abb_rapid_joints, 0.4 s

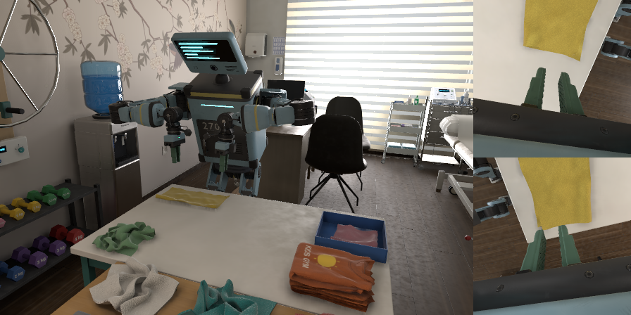R joints 104 38 -86 130 82 -90 2, 361 -114 960, 6 6 -100, 100 -1 6, 20. L joints 118 40 -101 127 87 -78 -3, 384 130 958, 6 -5 -100, -100 0 -6, 20. Torso joints 449. Base. Camera 1678 662 1420, -90 -33 -28, -35 94 2
T_ROB_R: MoveAbsJ [104.0,38.4,-85.8,130.3,81.8,-89.8,2.1], vmax, fine, tool0;
T_ROB_R: g_MoveTo 19.9;
T_ROB_L: MoveAbsJ [118.2,39.8,-101.3,126.8,86.6,-78.1,-3.1], vmax, fine, tool0;
T_ROB_L: g_MoveTo 20.1;
Set_torso [449.4];
Set_base [0.0,0.0,0.0];

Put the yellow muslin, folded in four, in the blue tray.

T_ROB_R: MoveAbsJ [103.7,35.7,-85.8,130.5,81.3,-90.6,9.6], vmax, fine, tool0;
T_ROB_R: g_MoveTo 29.9;
T_ROB_L: MoveAbsJ [117.8,39.6,-101.1,124.3,87.4,-77.8,-10.1], vmax, fine, tool0;
T_ROB_L: g_MoveTo 33.1;
